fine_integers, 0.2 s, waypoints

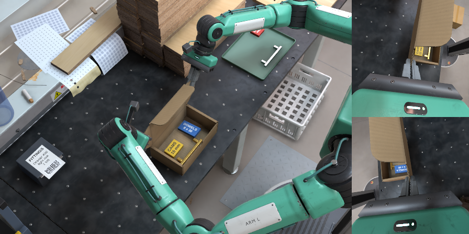R 624 23 1024, 5 55 -83, 99 -11 -2, 2. L 651 284 1021, -7 -54 -84, -100 9 2, 2. Base. Camera 168 876 2308, 28 -46 -84, -87 -50 -2
62362,2331,102404,-19989,-17841,-5837,216,65075,28403,102105,17986,-19612,5066,237,0,0,0

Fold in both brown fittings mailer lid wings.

62340,2334,102420,-19992,-17821,-5836,0,65043,28428,102199,17957,-19633,5081,0,15,-7,1
